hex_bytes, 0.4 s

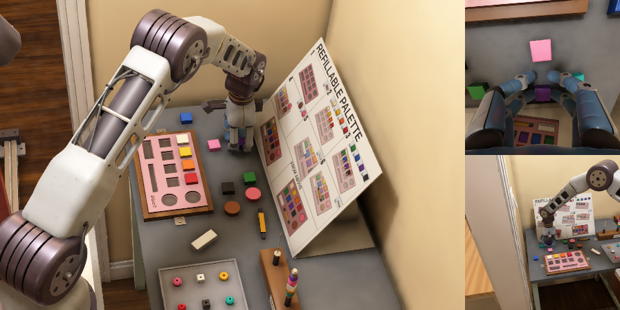R 100 1384 1300, 0 100 1, -17 -1 99, 18, tips 18 -18 146, 18 16 145, -18 20 146, -18 -20 146. Base. Camera 1401, 5 74 67, 100 -6 0

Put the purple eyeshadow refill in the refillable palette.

81E7F7784800800800DD080078E83A8008C78598008C385980073D859800800800
